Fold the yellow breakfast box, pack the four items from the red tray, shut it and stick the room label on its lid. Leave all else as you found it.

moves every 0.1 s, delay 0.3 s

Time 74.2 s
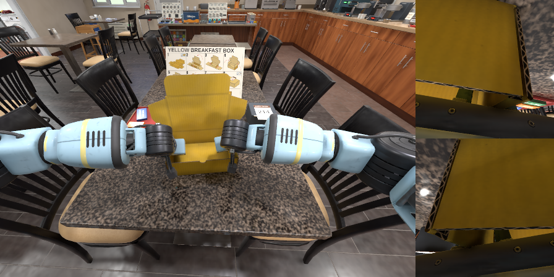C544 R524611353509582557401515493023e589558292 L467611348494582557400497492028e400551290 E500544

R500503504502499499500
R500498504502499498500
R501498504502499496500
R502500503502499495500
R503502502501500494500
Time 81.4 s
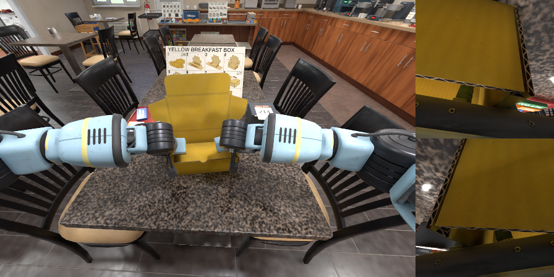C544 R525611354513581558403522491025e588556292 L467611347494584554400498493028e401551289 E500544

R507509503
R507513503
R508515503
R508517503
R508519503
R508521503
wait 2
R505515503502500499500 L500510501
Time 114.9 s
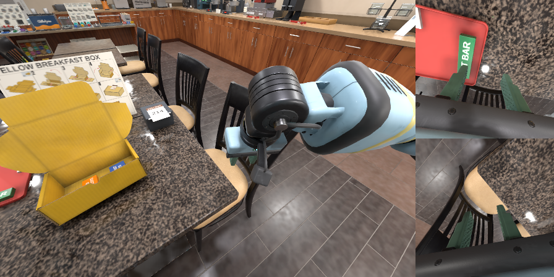C544 R523581311498597525400500491040e600541288 L347595292483598490551500414056e353543219 E500544

L510501488
L510501488
Re499500500 L510501488e500504492
L508501486
L505501483
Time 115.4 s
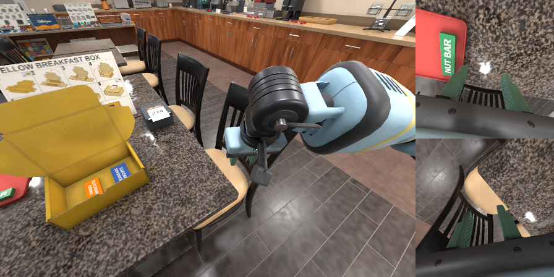C544 R523581311498597525400500491040e599541288 L354594284483598491551501414056e353542213 E500544

L499501476
L495500473
L495499482
L498499494
hold
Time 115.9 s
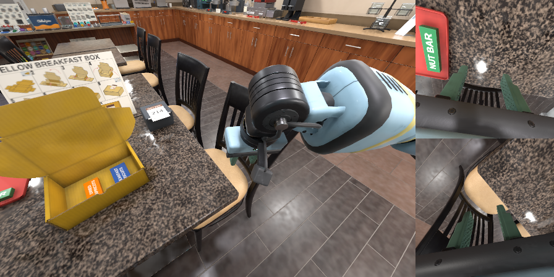C544 R523580311498597525400500491040e600541288 L356593274482598489551500414056e354543202 E500544

L500501501500500500500
L500500500
L497500499500500500488
L484500496
L470500494
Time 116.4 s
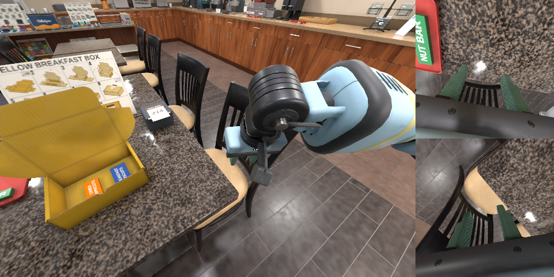C544 R523580311498597525400500491040e600541288 L355593271482598489551500414056e354543200 E500544

L465501501e499504500
L467502513
L470502525
L473502531
L479502534
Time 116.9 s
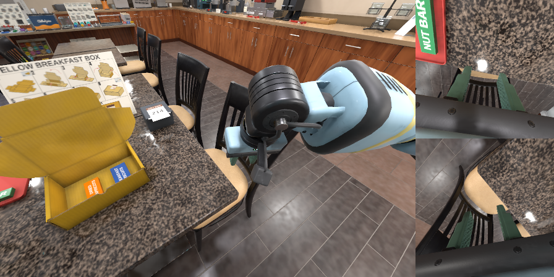C544 R523581311498597526400500491040e600541288 L342594271483598489551500414044e354544202 E500544

L486504534500499501500
L499505535
L511505535
L518505534
L519505531
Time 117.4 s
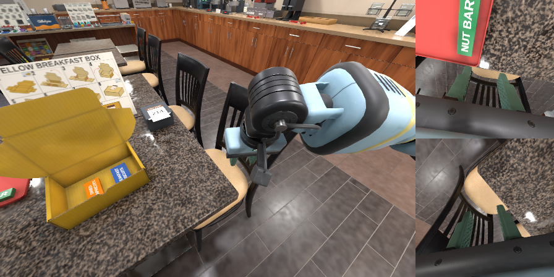C544 R523581311498597525400500491040e600541288 L331596288483598489552499415044e354543220 E500544

L512504519
hold
L500500500
hold
L499502500
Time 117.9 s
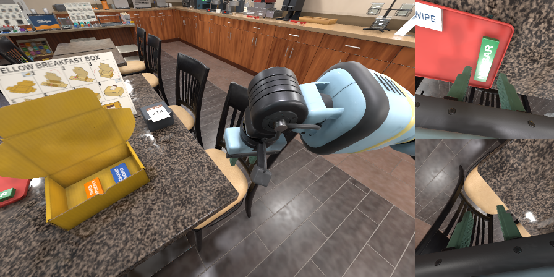C544 R523581311498597525400500491040e599541288 L339598302482598489552500415044e355544232 E500544

L493516496
L488531492
L490532493
L496525497
L499514501
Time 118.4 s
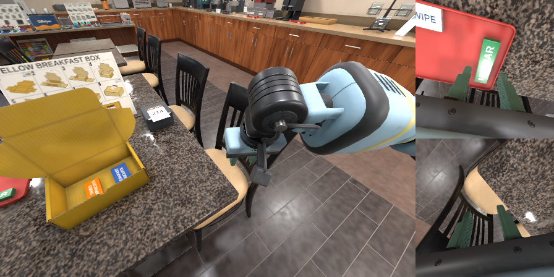C544 R523581311498597525400500491040e599541288 L337603301482598489552500415044e355545231 E500544

L498506503
L498503502
L500503501
hold
hold
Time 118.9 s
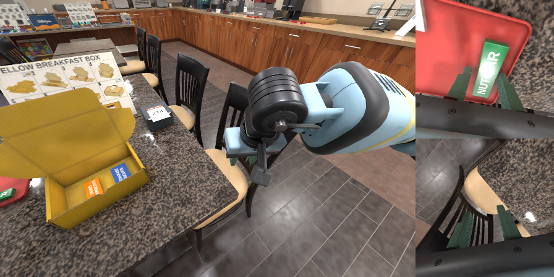C544 R523581311498597525400500491040e600541288 L334612301482598489552500415044e355546232 E500544

hold
L500500500500501500482
hold
hold
hold
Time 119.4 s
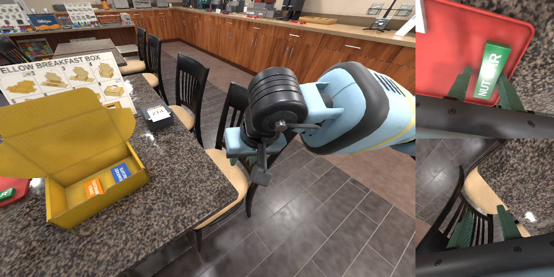C544 R523581311498597525400500491040e600541288 L334613301482598489552500414043e355546232 E500544

hold
L500500500500500500493
L498490498
L495472496
L495462492500506500504
L497465487500517500500
L500472483500528499500
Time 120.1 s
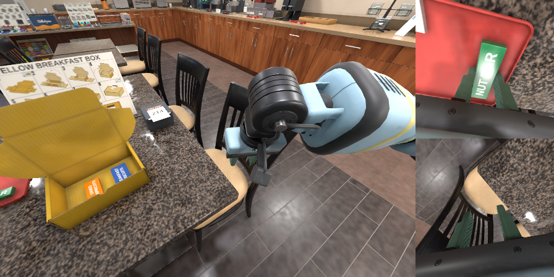C544 R523581311498597525400500491040e600541288 L334610300482598489551500414031e355545230 E500544

L503479479500538499500
Re499500500 L509485476500543500500e499501459
L518487475499544500500e501504458
L532488476499541499500
L546489477499537499500
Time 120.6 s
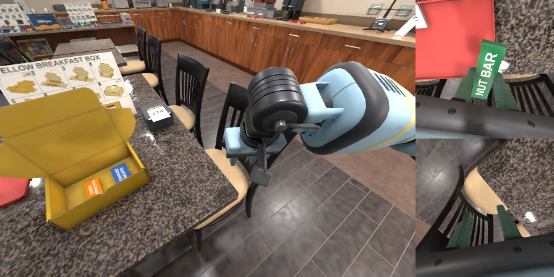C544 R523581311498597525400500491040e600541288 L334594291479598499505500400031e353543213 E500544

L556491480500534499500
L560492484500531499500e504503480
L559493496499524499500e500502500
L556496514499515499500e495498527
L554499528499508499500e493496548
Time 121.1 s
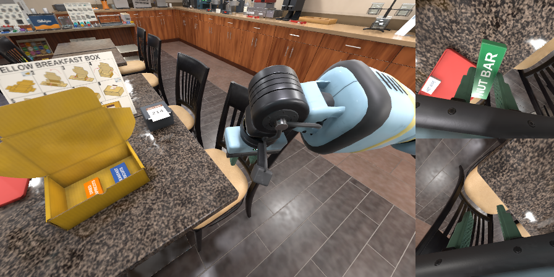C544 R523580311498597525400500491040e600541288 L356587279483598514437500422031e355544195 E500544

L552500537
L550500540
L549500541
L549500541
L549500541e518495567
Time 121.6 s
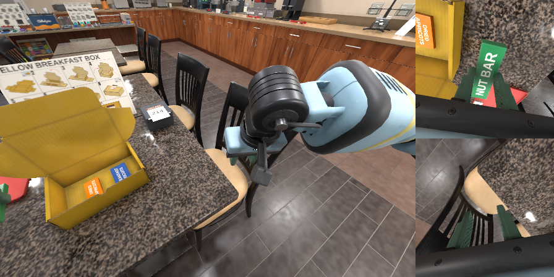C544 R523580311498597525400500491040e600541288 L386586290486598516423499437031e354542220 E500544

L549500541
L549499540
L544507535
L533518527
L520531517
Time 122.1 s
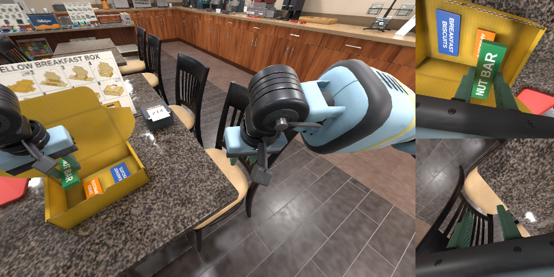C544 R523580311498597525400500491040e599541288 L413585312487598515423499436031e365540256 E500544

L508542507
L501543501e501516500
L499536499e499511498
L499523499
L499511499
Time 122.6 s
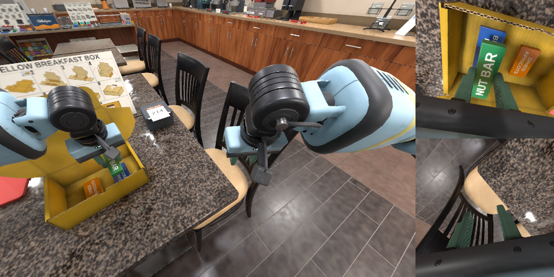C544 R523580311498597525400500491040e600541288 L426601323487598515423499436031e373547267 E500544

hold
hold
hold
L500500500500501500529
hold
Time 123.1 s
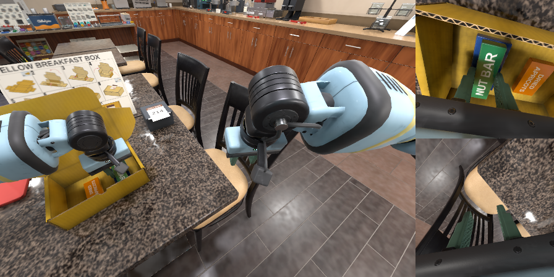C544 R523580311498597525400500491040e600541288 L426609323487598516423500436031e373549267 E500544

hold
hold
hold
hold
L500488500
L500468500
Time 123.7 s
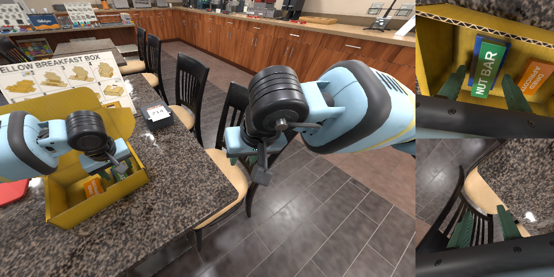C544 R523580311498597525400500491040e600541288 L426609323487598516422500437060e372549267 E500544

L498454499500499500500
L494450495e496479495
L482460486
L467479473
L457494464
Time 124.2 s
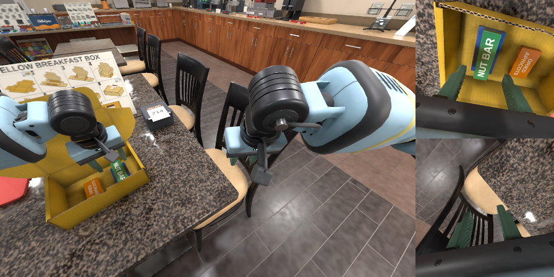C544 R523581311498597525400500491040e600541288 L425592322487598516423500436060e371542265 E500544

L453498461
L452500460
L453500460
L453500460
L453500461
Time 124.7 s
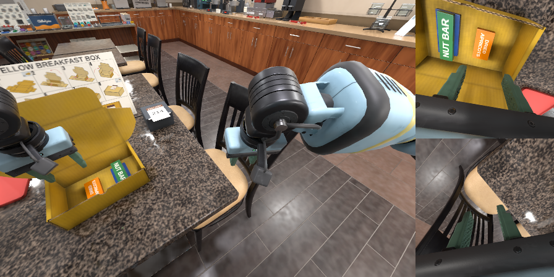C544 R523581311498597525400500491040e600541288 L402586303487598516423500436060e357542238 E500544

L452500462e498504436
L452500463e504505439
L451501473500497500500e506506454
L450502489500493500500
L450503508500489500500
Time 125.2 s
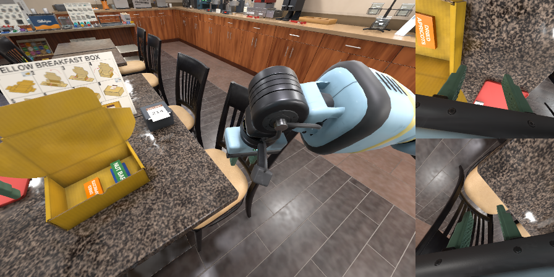C544 R523580311498597525400500491040e600541288 L375586282487598516423500437060e354543203 E500544

L450504525500486501500
L450505535500484501500
L451505539501483501500
L452504540501483501500
L452504541501483501500
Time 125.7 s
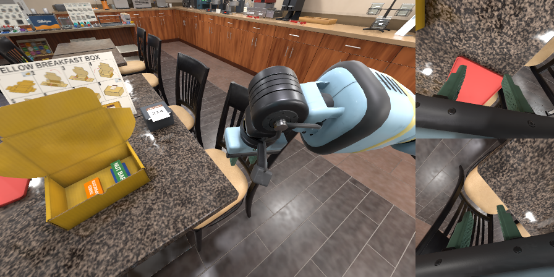C544 R523581311498597525400500491040e600541288 L348588288484598513438501422060e354543204 E500544

L463506544501478501500
L481509549502470501500
L499510554502463501500e515499566
L512511556502458501500
L516508550502461502500
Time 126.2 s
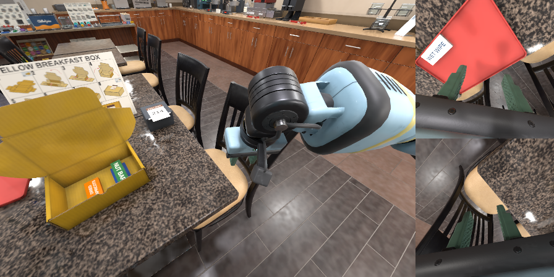C544 R523581311498597526400500491040e600541288 L327591311481598507474502403060e355543232 E500544

L515509538501470501500
L512507531502476501500
L511505528502478501500
L509504523501482501500
L506503512500491501500
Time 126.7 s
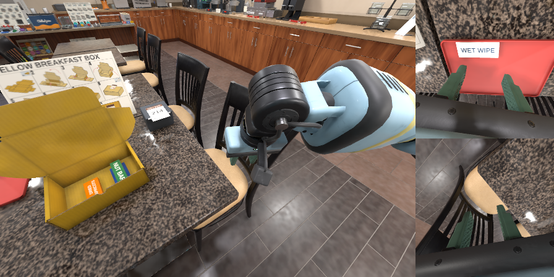C544 R523580311498597525400500491040e600541288 L333596334479598496537504407060e370543263 E500544

L502501503
hold
hold
L498505499501500498540
L495510497502500496540
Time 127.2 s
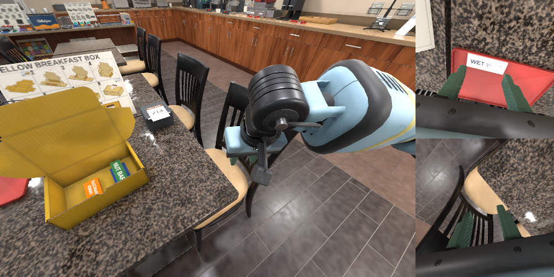C544 R523580311498597525400500491040e600541288 L335597340479598493552505415060e378544273 E500544

L494512495502500496540
L494512494502500496533
L494512495502500495500
L494512495502500496500
L496513496501500497500
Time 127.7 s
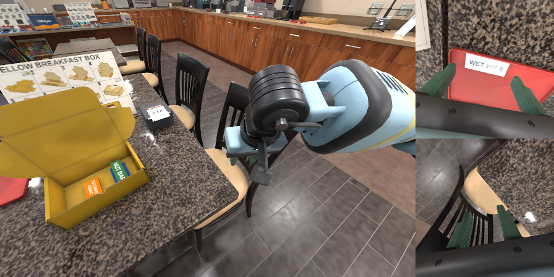C544 R523580311498597525400500491040e600541288 L333602338485599496552504415106e377546272 E500544

L496513497501500498500
L499513499
L500513500
L500514500
L500513500
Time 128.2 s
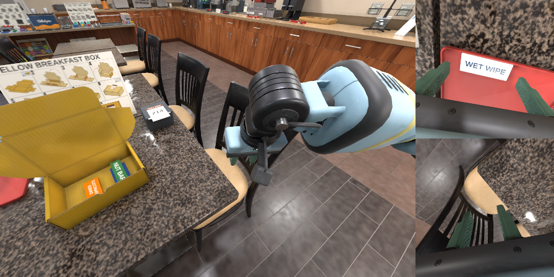C544 R523580311498597525400500491040e600541288 L331609336490600498552504415110e377549272 E500544

L500508500
hold
hold
hold
L500502501501500500474
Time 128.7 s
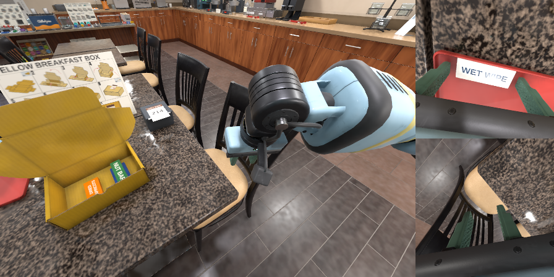C544 R523580311498597525400500491040e599541288 L331613336491600498552503415110e379552274 E500544

L500501501
hold
L499500501
hold
L499499501500500500500
L499491499500500500493
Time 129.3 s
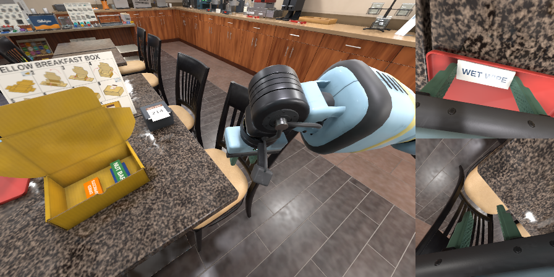C544 R523580311498597525400500491040e599541288 L331613336491600498552503415088e378552273 E500544

L499481497500500500504
L498472491
L499470487e478484475
L500481490
L501494496
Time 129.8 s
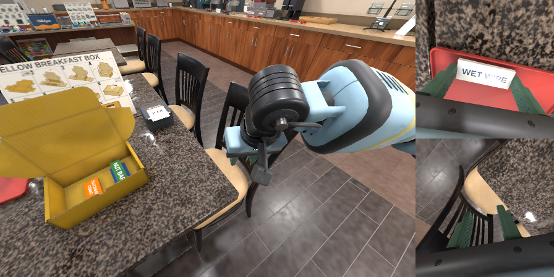C544 R523580311498597525400500491040e600541288 L331607335491600498552503415088e374548268 E500544

hold
hold
hold
hold
L497496485500508501500
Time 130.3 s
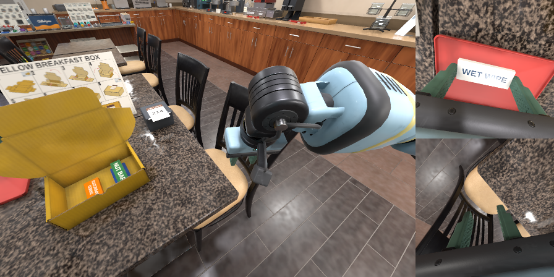C544 R523581311498597525400500491040e600541288 L331601332491600498552503415088e370546264 E500544

L494492469500517502500
L492488459500521501500
L495486454499525501500
L500486451499528502500
L511487452499530502500
L524489455499531502500
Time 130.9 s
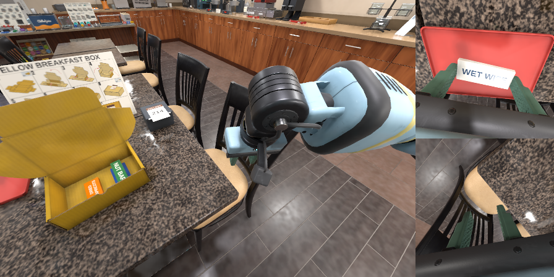C544 R523581311498597525400500491040e600541288 L328597319488599501529505404088e358544242 E500544

L536490461499530502500
L543491464499530502500
L545492465499530501500
L545492466499529501500
L546493469499528502500
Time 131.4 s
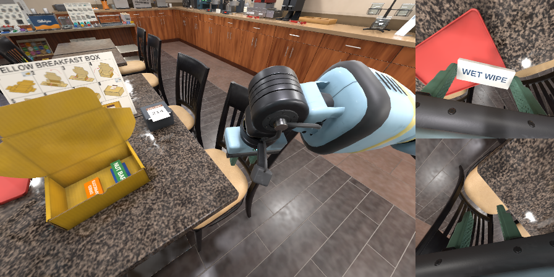C544 R523581311498597525400500491040e600541288 L340591295484598508473504404088e353542211 E500544

L547494475499527502500
L548495490499521501500e501502496
L548496506499514500500e496505516
L547498521
L546500531499502499500
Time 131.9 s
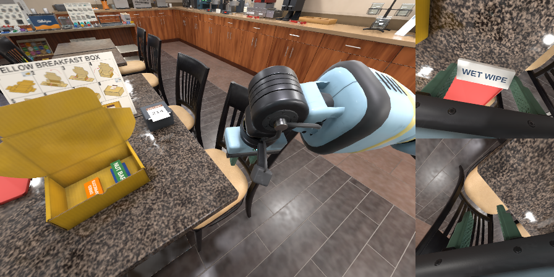C544 R523581311498597525400500491040e599541288 L364587279485598515429500430088e355540197 E500544

L546501535
L545500535
L545500535
L544501534
L539506531499501499500
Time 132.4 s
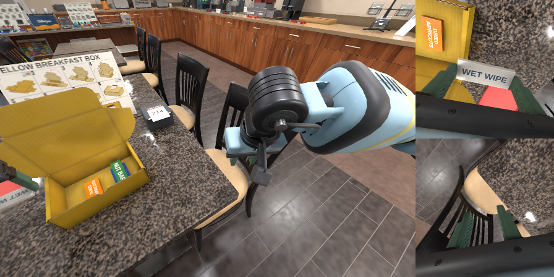C544 R523581311498597525400500491040e600541288 L390586293487598515423500436088e354542225 E500544

L531513525e515504540
L518525514498500498500
L506533504498500497500
L500536499497500497500
L499533499498500498500
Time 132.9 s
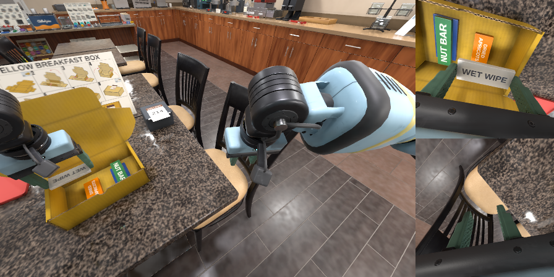C544 R523580311498597525400500491040e599541288 L410590308488598513422499437088e361545249 E500544

L500527500499500499500
L500520500
L500510500
L500503500
hold
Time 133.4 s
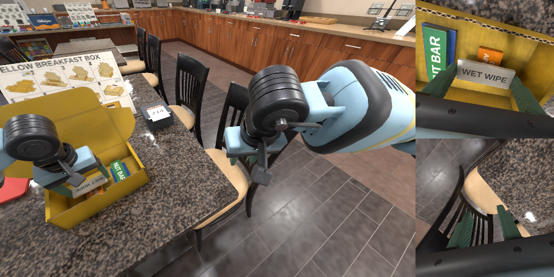C544 R523580311498597525400500491040e600541288 L411607309492599509423500437088e361551249 E500544

hold
L500501500500500500511
hold
L500501500
L500498500
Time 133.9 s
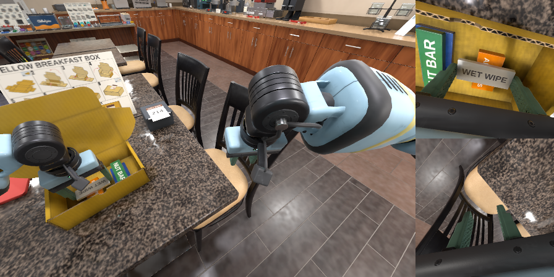C544 R523580311498597525400500491040e600541288 L411609309492599509423500437092e361551249 E500544

L500485500
L500470500
L501462499502500501500e500486501
L501459497504500503500
L501457496504500504500
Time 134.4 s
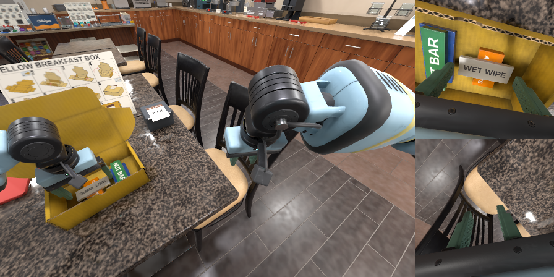C544 R523580311498597525400500491040e600541288 L411603309492599509423500437099e361549249 E500544

L501460496503500504500
L500476498502500502500
L500492499
hold
hold
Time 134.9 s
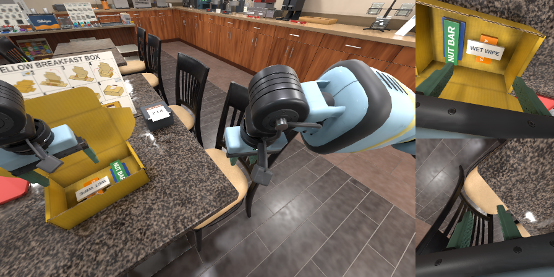C544 R523580311498597525400500491040e599541288 L411583307487598516423500437099e361543249 E500544

B500500501
B500499506
B501498517
B501496530
B502494542
B502493552
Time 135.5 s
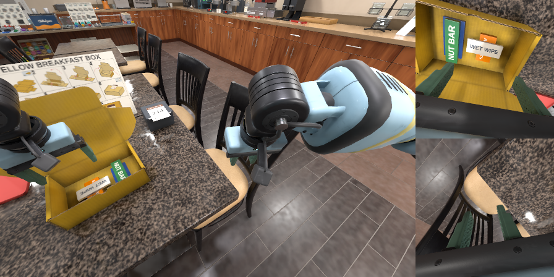C544 R523580311498597525400500491040e599541289 L411582307487598516423500437099e361543248 E500544

B503492560
B503491566
B503491571
B504490575
B504490576
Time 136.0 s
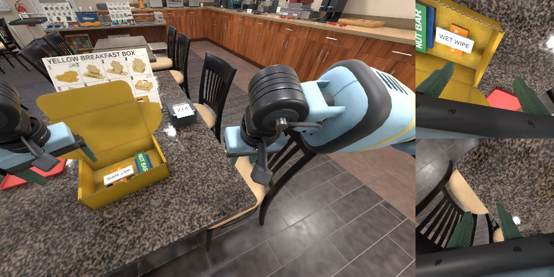C544 R523580311498597525400500491040e598541291 L411582307487598516423500437099e360543245 E500544

B504490575
B503491571
B503492565
B503492558
B502493549
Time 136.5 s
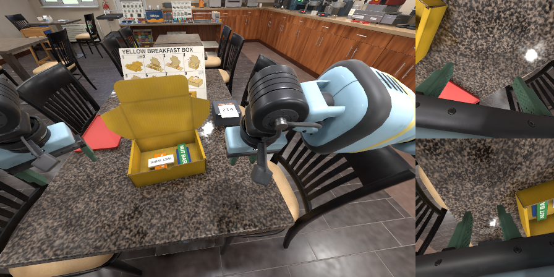C544 R523580311498597525400500491040e597541291 L411582307487598516423500437099e360543245 E500544

B501495539
L500500500 B501497527
B501498515
hold
hold
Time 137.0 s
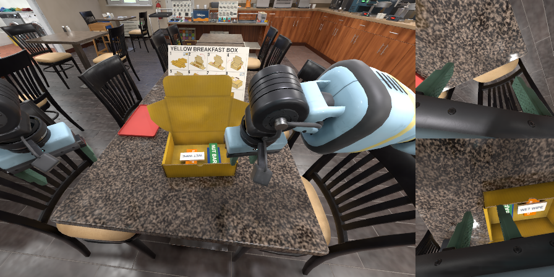C544 R523580311498597525400500491040e599541289 L411582307487598516423500437099e361543248 E500544

hold
hold
hold
hold
R491479516502501500510 L516492515504516498460
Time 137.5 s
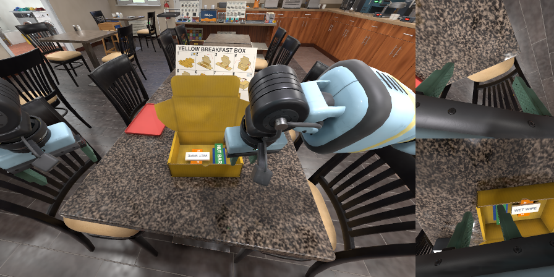C544 R523580311498597525400500491040e600541288 L411582307487598516423500437099e361543249 E500544

R482457532504503500500 L533483529508533497460
R478448539505504500500 L539480534510539496460
R478450538506503500500e470460504 L539480533510539496471
R479450537506503500500e470457500 L540480532510539496500
R479449538506504501500 L540479532510539495500e513498520
R480453538505503501500 L539480532510539495500e515498521
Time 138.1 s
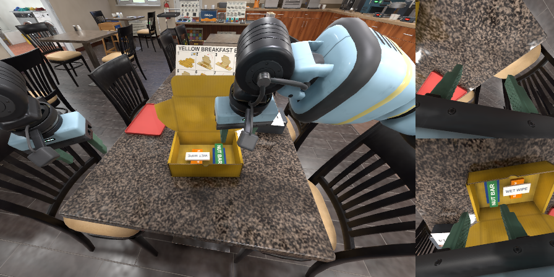C544 R516563324499595531400501495050e587528291 L425576319502596529403509479057e366543258 E500544

R482458536504503500500 L535482533510540496500e516500521
R488474530501502500500 L527487533510540496500
R494488524499501500500 L519491532510540495500
R498499521497500500500 L513495532510539495500
R499502520496500500500 L510495532511539495500
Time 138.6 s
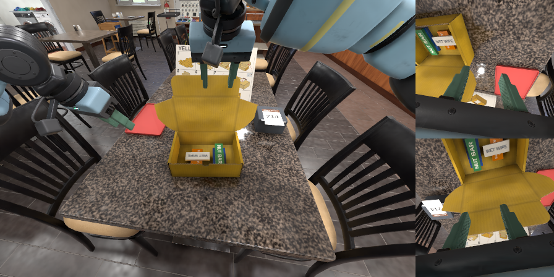C544 R505538344501593538400500501050e568513291 L446565336534588533416513553050e375543270 E500544

R500504518495500500500 L508496529510537496500e532511527
R500504516496500500500 L507497526509534497500
R501504514497500500500 L506498524508530497500
R501503508498500500500 L504498515506519498500
R500501503 L501500505503507500500
